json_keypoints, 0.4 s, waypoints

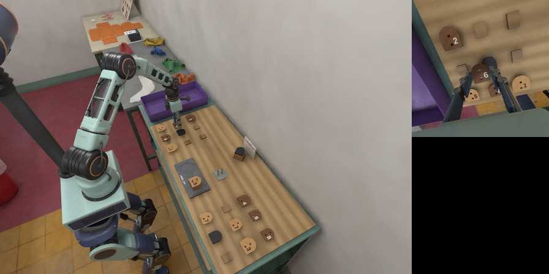R 467 356 79, 0 1 -100, 0 -100 -1, 48. Base. Camera 216 -611 995, 28 62 -73, 90 -44 -3
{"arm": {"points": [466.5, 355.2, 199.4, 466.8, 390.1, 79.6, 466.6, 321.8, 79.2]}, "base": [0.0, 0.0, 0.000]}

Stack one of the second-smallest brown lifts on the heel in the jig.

{"arm": {"points": [448.1, 215.6, 222.0, 448.0, 248.0, 102.0, 447.7, 183.1, 102.0]}}
